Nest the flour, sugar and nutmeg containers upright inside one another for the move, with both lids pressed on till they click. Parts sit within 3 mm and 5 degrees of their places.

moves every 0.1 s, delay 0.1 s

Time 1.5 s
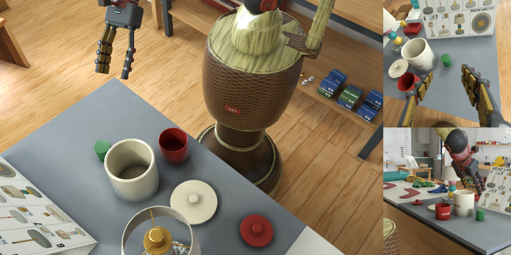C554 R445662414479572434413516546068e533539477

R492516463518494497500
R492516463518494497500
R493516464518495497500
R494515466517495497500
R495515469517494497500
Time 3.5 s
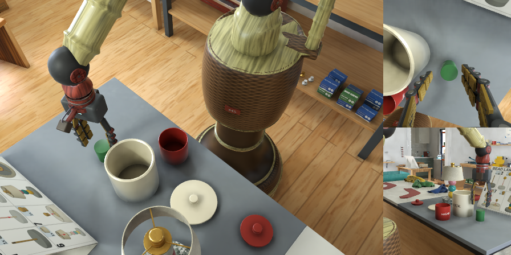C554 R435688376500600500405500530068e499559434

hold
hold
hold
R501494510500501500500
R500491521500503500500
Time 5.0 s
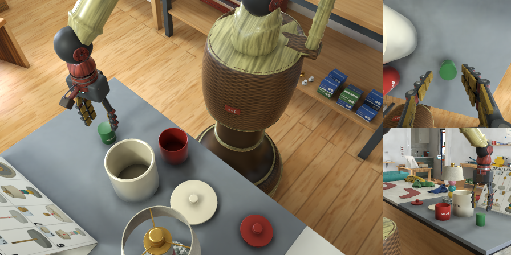C554 R434688393500600500407500538068e500555442

R502506504
R502514507499499500500
R502517507
R501513504
R501507502
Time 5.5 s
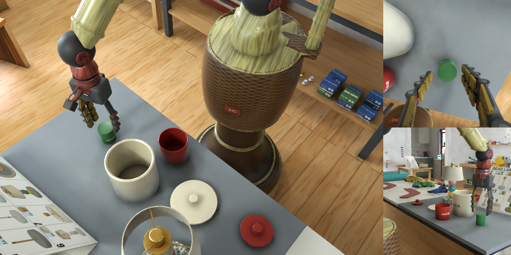C554 R434694394500600500407500537068e499556442

R502502501
hold
R502498501500500501460
R502498501500500500460
R501498500500500500460
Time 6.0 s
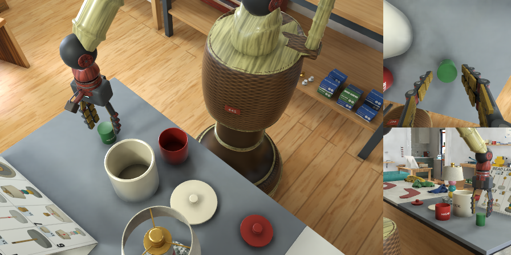C554 R434695395500600500407500537068e498557442

hold
hold
R502498501500500500460
R502498501500500500460
R502498501500500500460
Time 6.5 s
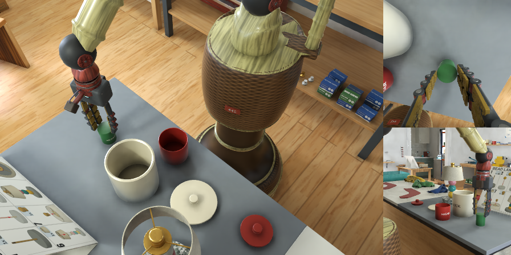C554 R434695395500600500407500537046e498557441

R501498501500500500490
R501498501500500500490
R501498501500500501490
hold
hold
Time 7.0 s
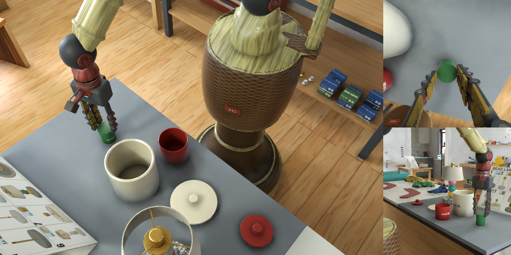C554 R434695395500600500407500537045e498557441

hold
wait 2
R505487499500498500500
R510475498500496501500
R521466495500492503500
R533468493500489504500
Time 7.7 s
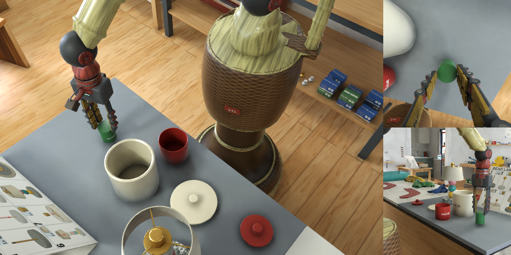C554 R435691394499600500406499535045e501554443

R540471491500485505500
R542475490500483504500
R544477489500483504500
R548478488500483504500
R551478488500483505500
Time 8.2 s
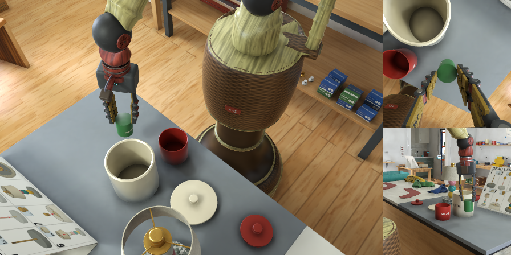C554 R454678390491600498401491511045e519544448

R552478488500483505500
R549481489500483504500
R546484490500483504500
R542489490500483504500
R538493491500485504500
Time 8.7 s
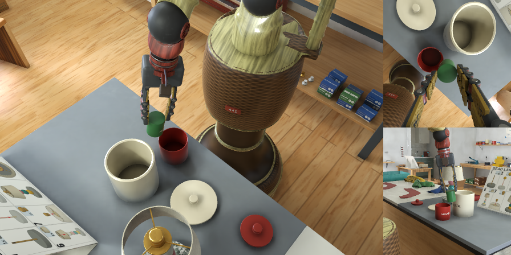C554 R478669384482598495403482481045e536538457

R530501493500488503500
R521508496500491501500
R511508498500495500500
hold
hold
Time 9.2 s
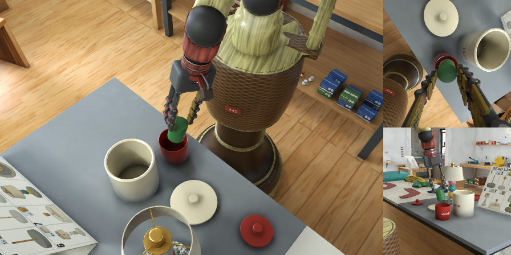C554 R492670380478597492410477463045e542537459

hold
hold
hold
hold
R498499502
hold
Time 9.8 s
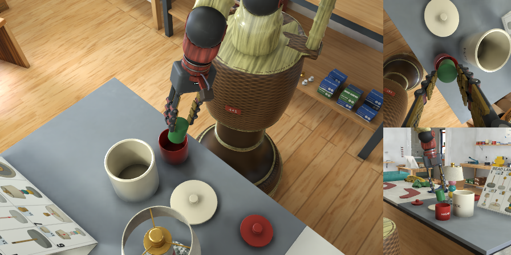C554 R492670380479597491410477463045e542537459

hold
hold
hold
R496508505
R492519508499499501500
R490529507
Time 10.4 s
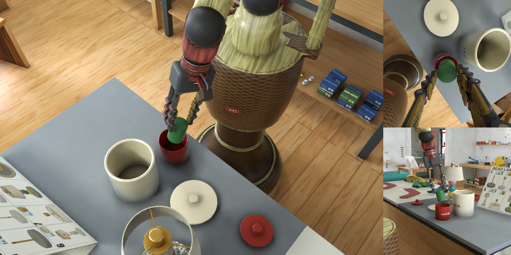C554 R491671380479597491410477463045e542537458

R491530503
R493527500
R495520499
R496514500
R497510501
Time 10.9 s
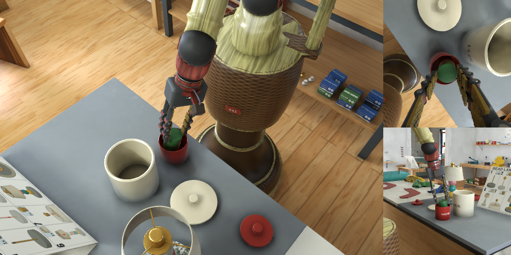C554 R487685381478597491410476463045e536541450

R498510501
R498509500500500500510
R498506500500500500505
hold
hold
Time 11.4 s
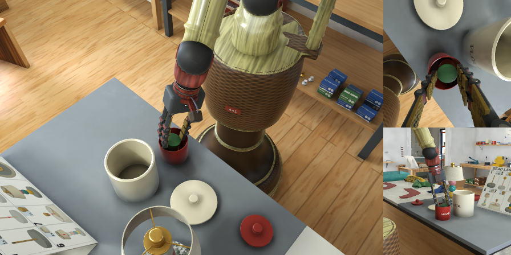C554 R486691381478597491410476463045e533543446

hold
hold
hold
hold
R500495501500500499468
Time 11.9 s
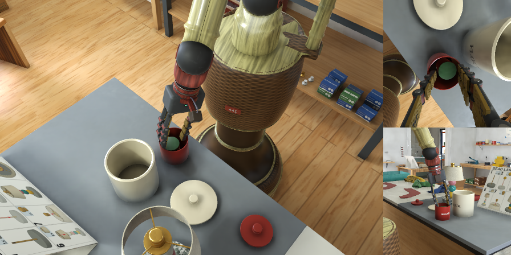C554 R486691381478597491410476463050e533543446

R500491501501500498500
R498491501502500495500
R497495500504500492500
R495498498505500489500
R494499497505500488500
